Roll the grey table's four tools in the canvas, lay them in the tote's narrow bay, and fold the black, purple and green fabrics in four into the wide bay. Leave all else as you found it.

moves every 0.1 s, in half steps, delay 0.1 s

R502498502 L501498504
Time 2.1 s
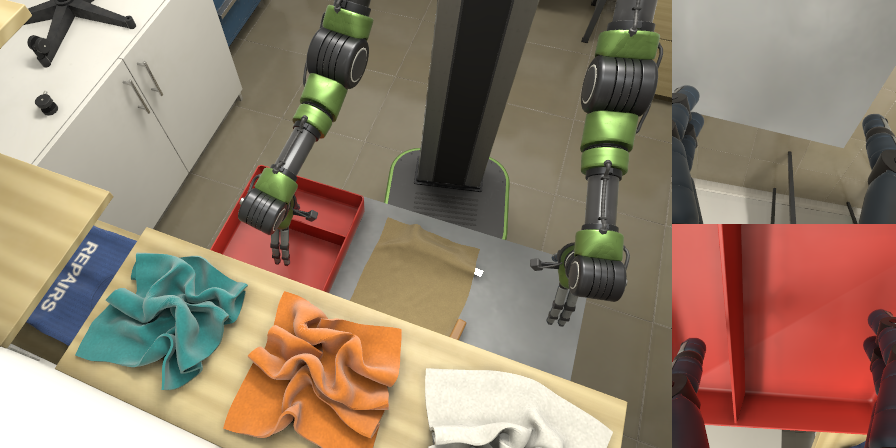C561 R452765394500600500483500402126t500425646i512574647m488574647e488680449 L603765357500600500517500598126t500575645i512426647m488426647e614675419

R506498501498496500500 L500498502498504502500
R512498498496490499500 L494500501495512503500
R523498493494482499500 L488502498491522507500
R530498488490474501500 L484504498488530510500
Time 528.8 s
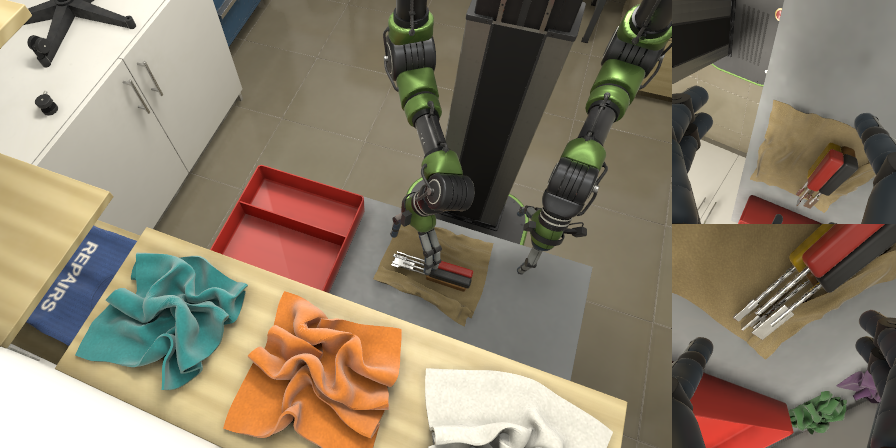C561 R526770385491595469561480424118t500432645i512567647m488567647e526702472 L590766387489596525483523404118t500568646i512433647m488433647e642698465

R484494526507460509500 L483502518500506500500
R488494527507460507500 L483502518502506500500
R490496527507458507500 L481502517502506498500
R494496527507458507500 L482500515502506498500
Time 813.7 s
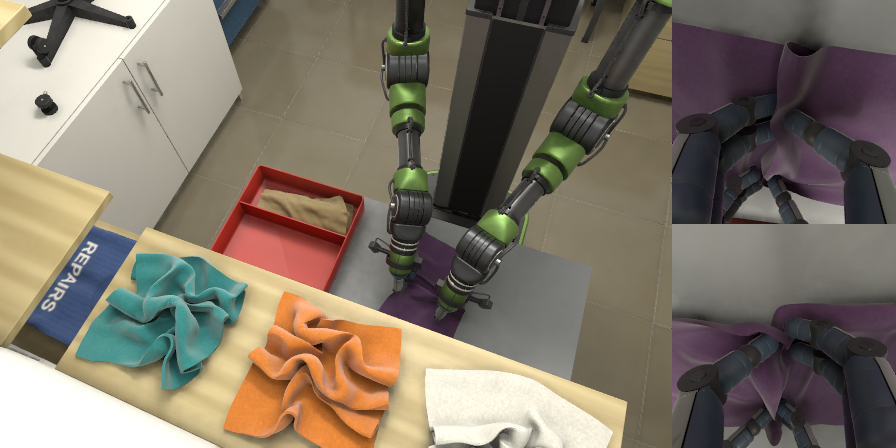C561 R522789373510599496539500592007t500487645i512510645m488512646e525714475 L544789358490598516456510411000t500508641i512490644m488491643e613712428

Lt500502502i500499501m500499501
Lt500503502i500499501m500498501
Lt500503502i500498501
Lt500503502i500498502m500498501
Lt500504502i500497502
Rt500501500i500501501m500499500 Lt500503501i500498501
Rt500504499i500499500m500496499 Lt500498499i500501500m500503499
Rt500507497i500496499m500494498 Lt500495498i500504499m500506498
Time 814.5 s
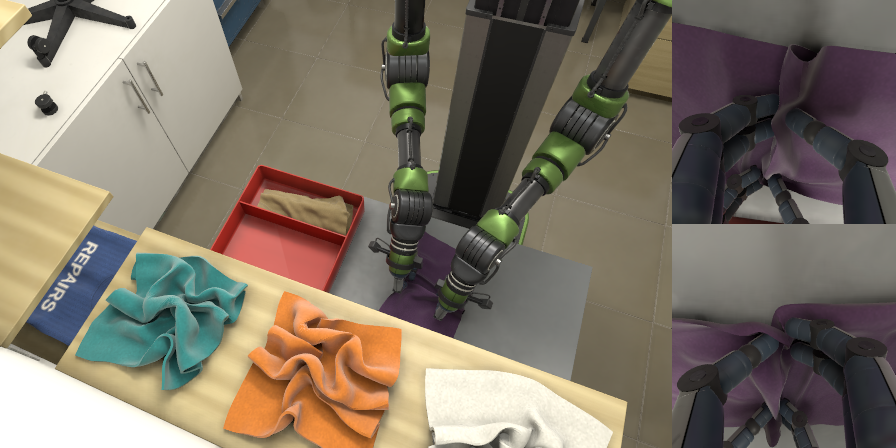C561 R522789373510599496539500592006t500487645i512510645m488512646e525714475 L544789358490598516456510411004t500510643i512490645m488488646e613712428

Rt500509496i500494498m500493497 Lt500494498
Rm500494498 Li500504499m500505499
Li500504499
Lm500504499
Lt500496499i500505499
hold
Lt500495498
Lm500504499
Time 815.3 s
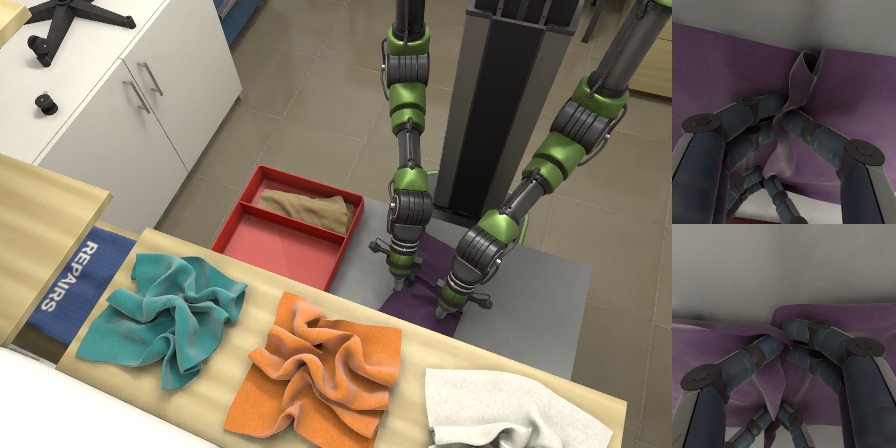C561 R522789373510599496539500592000t500491643i512508644m488508645e525714475 L544789358490598516456510411000t500507643i512492645m488493645e613712428

hold
R500498500 L502498502
R500490500 L502492502498498500500
R500480500 L503482505
R500472500 L503472505496498499500t500498500i500502500m500501500
R500466502 L503466505496498501500t500501501i500500501m500499500
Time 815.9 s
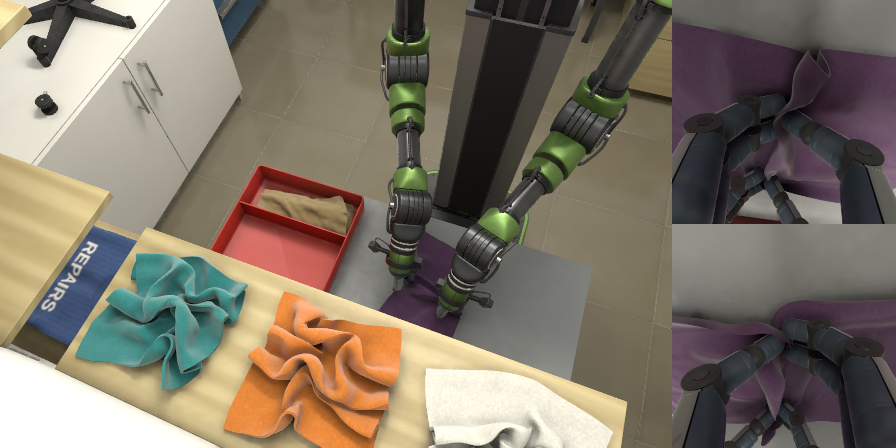C561 R522787373510599496539500592000t500492643i512507645m488508645e525714476 L544787358490598515457510410000t500506643i512493645m488493645e614712428

R498466502 L503464505494496501500
R498466500498500498500 L503466505t500500501i500501500m500501500
R498466498 L501466504496496501500
R498468500 L502466502496498501500t500499500
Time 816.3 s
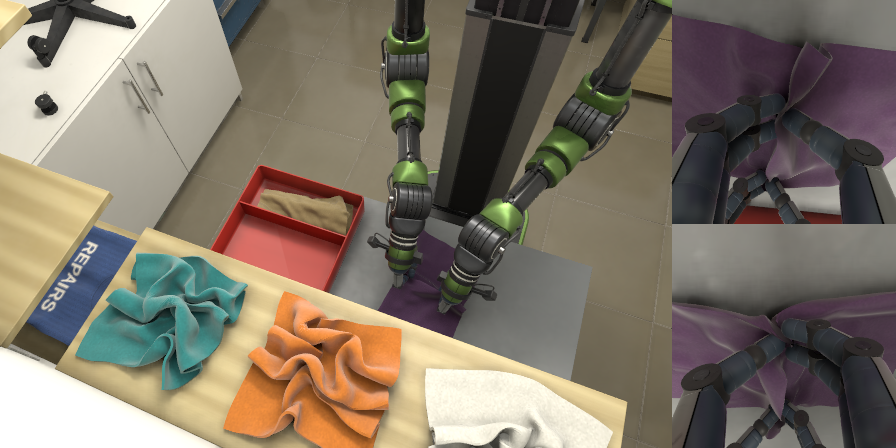C561 R522781372510599496539500592000t500492643i512507645m488508645e525714477 L544781359489599512459506409000t500507644i512492646m488493645e616713431

R498468500 L502468502496498501500
R500474500 L501474504496498499500t500498500i500502500m500502500
R500480500 L501480504
R500488500
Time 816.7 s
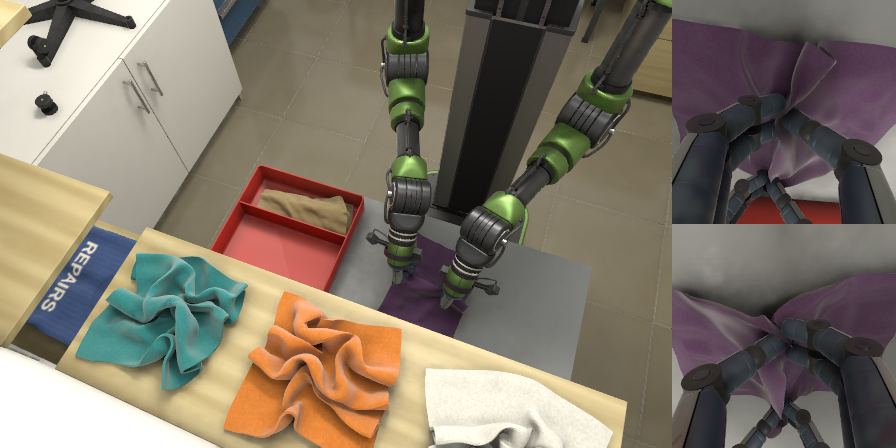C561 R522776372511599495539500592000t500492643i512507645m488508645e525714477 L544776359489599509460504408000t500507644i512493646m488493646e617713433

R500494502 Lt500497499i500503499m500503499
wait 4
R502500502
hold
hold
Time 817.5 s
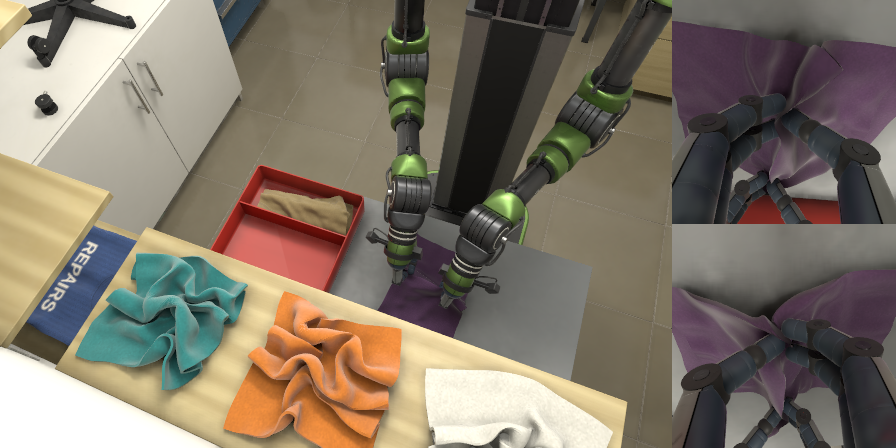C561 R522775372511599496539500592000t500492643i512507645m488508645e524714477 L544775359489599509460504408000t500507645i512493646m488493646e617713433

R502490502 L502488502498498502500
R502476500 L502476502
R500460500 L501460504
R500450500 L501450504498498500500
R500446500 L501446504
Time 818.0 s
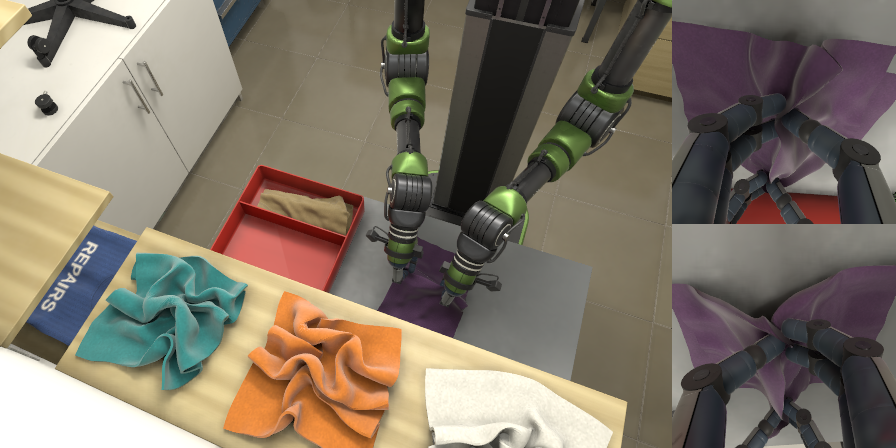C561 R522772372511599495539500592000t500492643i512507645m488508645e525714477 L545772359488599508461503408000t500507645i512493646m488493646e618713434

R500444500 L501444504498498500500
R500444498 L501444506500496502500
R498444498 L503444507
R498444500 L503444507500496500500
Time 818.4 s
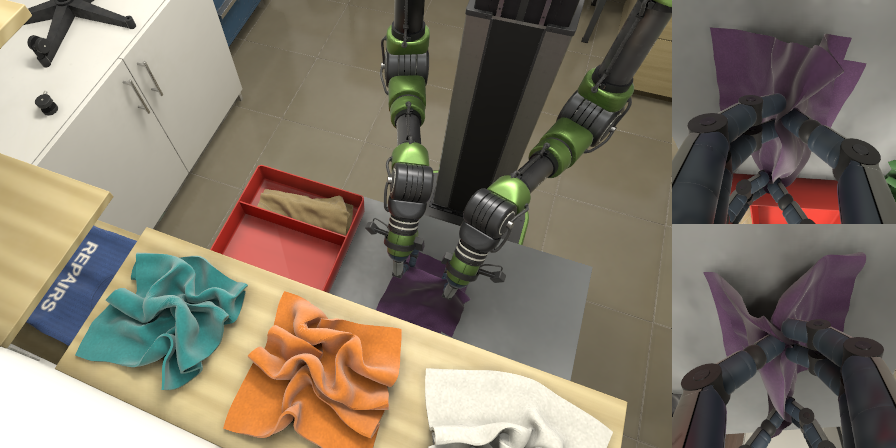C561 R522762372511599495539500592000t500492643i512507645m488508645e524714477 L545762360488599507462502407000t500507645i512493646m488493646e618714434

R500442500 L501442504498498500500
R500442500 L501442504498498500500
R500442500 L501442504498498500500
R500444500 L503444507
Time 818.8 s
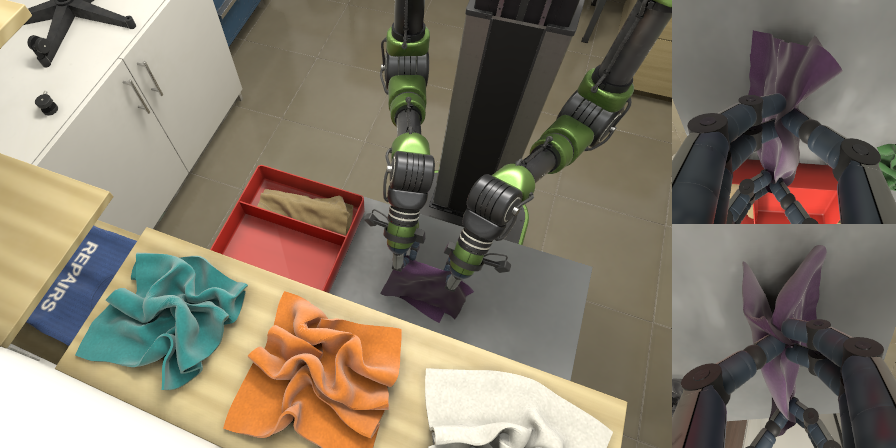C561 R521752371511599495539500592000t500492643i512507645m488508645e524714475 L545752361488599506464501407000t500507645i512493646m488493646e618713434

R502444502 L501444506500498500500
R501444504 L503444507500498500500
R503442505 L503442508
R503444505 L504444511
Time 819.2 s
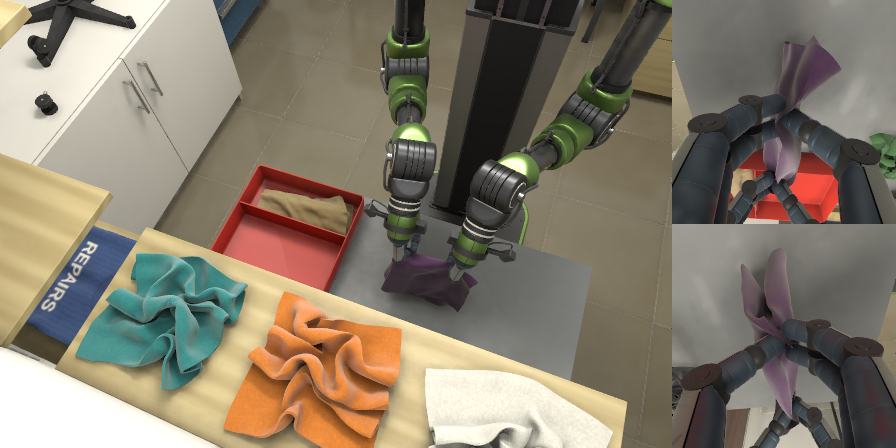C561 R521742371511599495539500592000t500492643i512507645m488508645e524714472 L545742361487599505465500406000t500507645i512493646m488493646e617713433

R503444507 L504444511
R503444507 L504444511500500500500
R503444507 L502446510
R503454507 L503454508
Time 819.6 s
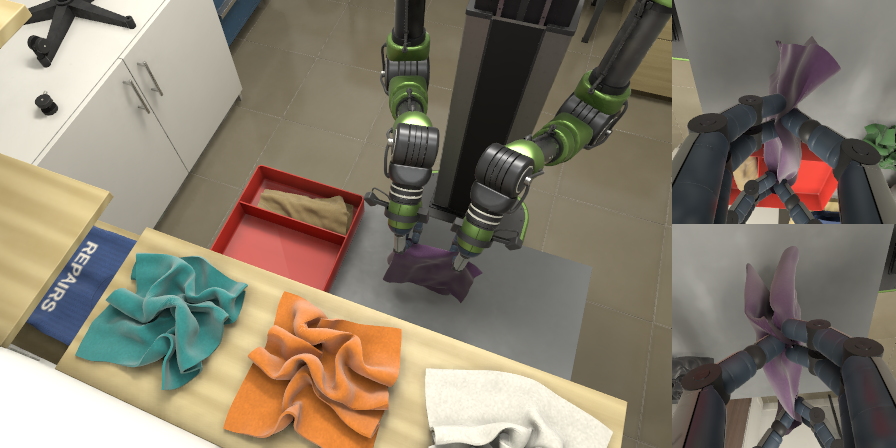C561 R522732372511599495539500592000t500492643i512507645m488508645e524713469 L546732363487599505466500406000t500507645i512493646m488493646e615713432

R501466506 L503466507
R501480504 L501480506
L501490504
hold
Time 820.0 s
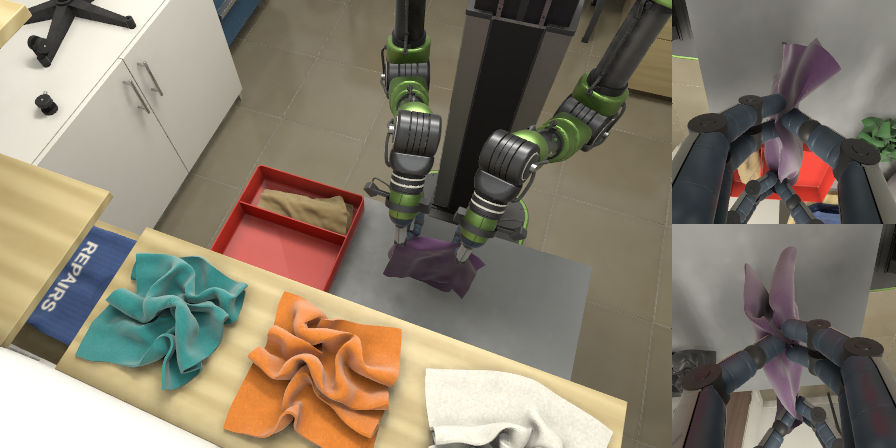C561 R522726373511599495539500592000t500492643i512507645m488508645e524713467 L546726364487599505466500406000t500507645i512493646m488493646e614712430

hold
hold
hold
hold
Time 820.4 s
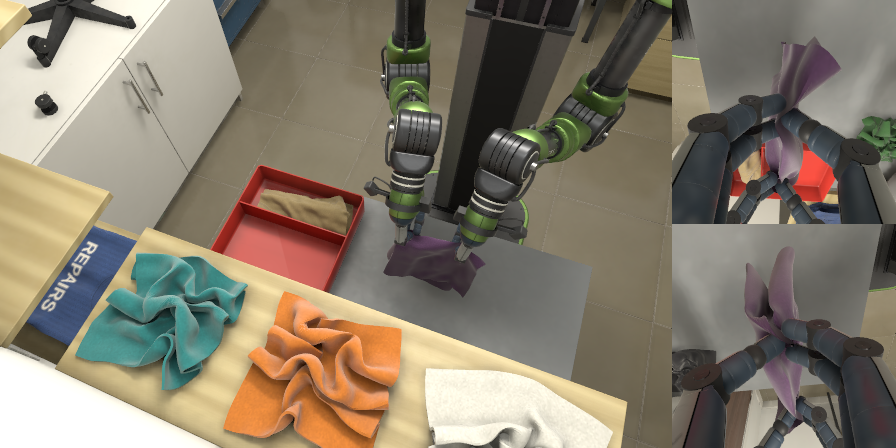C561 R522726373511599496539500592000t500492643i512507645m488508645e524713467 L546725364487599505466500406000t500507645i512493646m488493646e614712430

hold
hold
hold
hold
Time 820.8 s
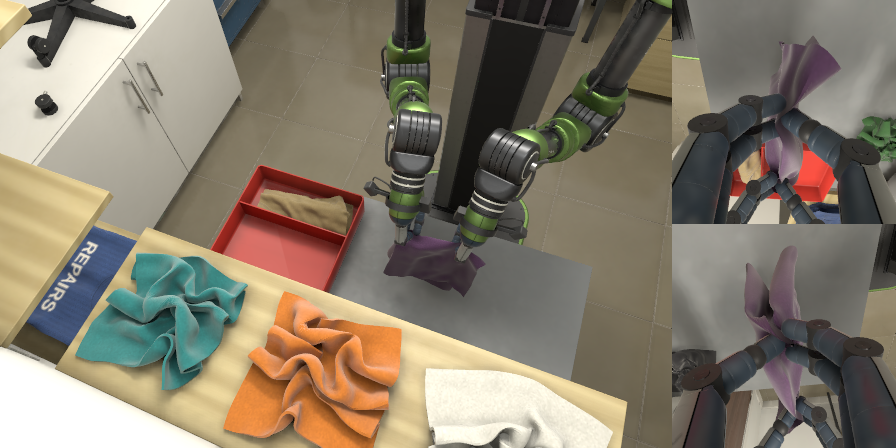C561 R522726373511599496539500592000t500492643i512507645m488508645e524713467 L546725364487599505466500406000t500507645i512493646m488493646e614712430

hold
hold
hold
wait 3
B500498500
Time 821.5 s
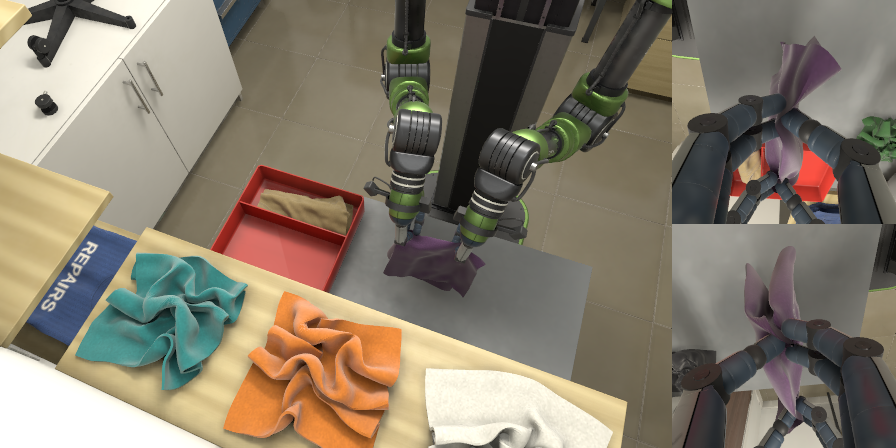C561 R522726373511599496539500592000t500492643i512507645m488508645e524713467 L546725364487599505466500406000t500507645i512493646m488493646e614712430

B499491500
B499482500
B500472500
B500463500
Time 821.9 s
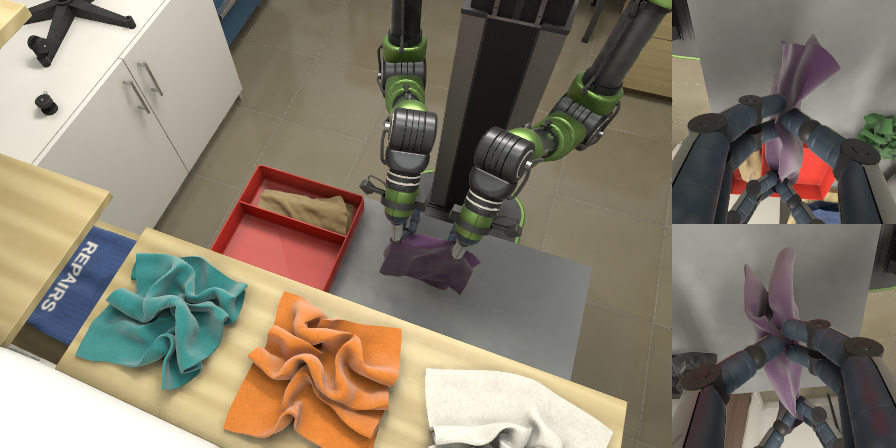C561 R518725374510599496539500592000t500492643i512507645m488508645e521713468 L543725365487599505466500406000t500507645i512493646m488493646e610712432

B499454499
B499448499
B500443500
B500439500
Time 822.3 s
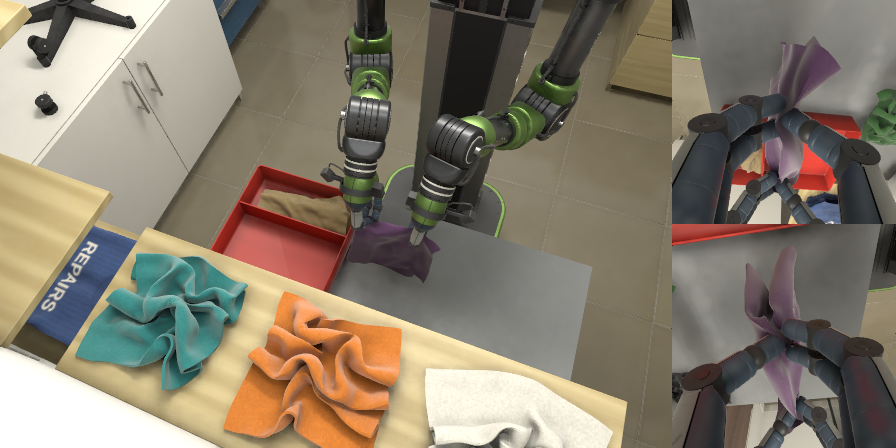C561 R498726383511599496539500592000t500492643i512507645m488508645e504713475 L522725374487599505465500406000t500507645i512493646m488493646e593712439

B499435500
B499434499
B499434499
B499436499
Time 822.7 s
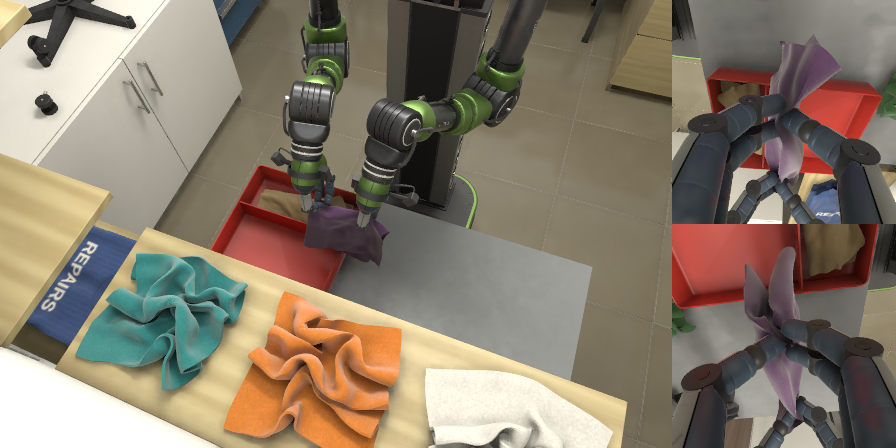C561 R472726393511599496539500592000t500492643i512507645m488508645e478713485 L497725384487599505465500406000t500507645i512493646m488493646e567712449

B499439500
B500444500
B500449500
B499456499
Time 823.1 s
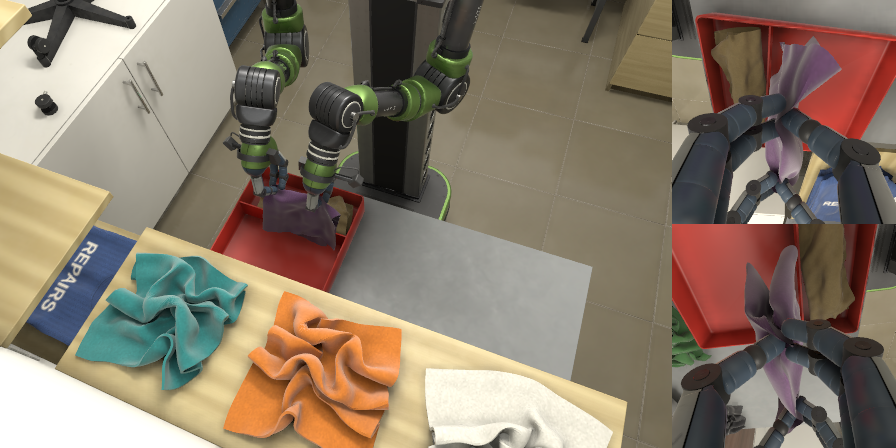C561 R448726403511599495539500592000t500492643i512507645m488508645e454713495 L472725394488599505465500406000t500507645i512493646m488493646e543712459

B499465499
B500474500
B500483500
B500492500
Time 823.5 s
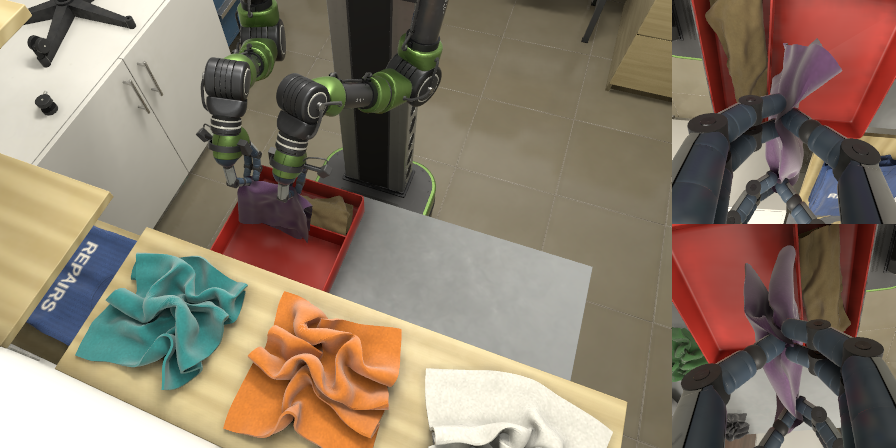C561 R435726408511599495539500592000t500492643i512507645m488508645e439713501 L459725399488599505465500406000t500507645i512493646m488493646e528712465

hold
hold
hold
hold
